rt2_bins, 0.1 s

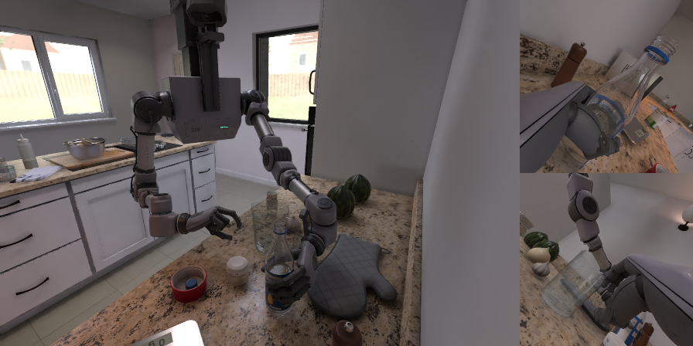R 432 -75 1048, 55 64 -54, 19 53 83, 37, tips 15 20 124, 23 73 125, 5 73 126, -11 41 66, -27 37 59. L 656 -86 1045, -30 -91 -30, -95 32 -3, 39, tips 16 -16 123, 23 -70 124, 5 -71 125, -13 -77 122, -35 -82 110. Base. Camera 1023 -336 1467, -81 49 -33, 52 85 0

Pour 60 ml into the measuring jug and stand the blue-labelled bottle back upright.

0 128 128 128 128 128 128 154 128 128 128 128 128 128 128 128 128 128 128 128 128 128 128 128 128 128 128 128 128 192 128 128 128 128 128 128 128 128 128 128 128 128 128 128 128 128 128 128
